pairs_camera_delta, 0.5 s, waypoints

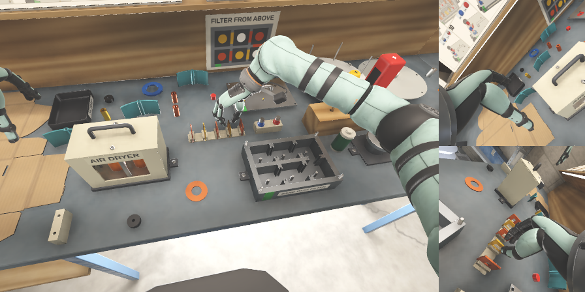R 25 -72 603, -3 58 81, -99 12 -12, 14, tips 13 26 105, 20 53 105, 5 53 105. L -334 -54 368, -2 59 81, 17 80 -58, 81, tips 13 10 103, 18 -89 104, 3 -90 105. Base. Head -10 46. Camera 1349, 3 -59 -81

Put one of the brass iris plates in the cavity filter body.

R: position x=+1 y=+12 z=+11 rotation rx=-0.2 ry=-0.1 rz=+0.0 thumb thumb_x=-1 thumb_y=+0 thumb_z=-1 index index_x=+0 index_y=-1 index_z=+0 middle middle_x=+0 middle_y=+0 middle_z=+0 | L: rotation rx=+0.0 ry=+0.0 rz=+0.0 | base forward=+0 left=+0 turn_left=+0.0
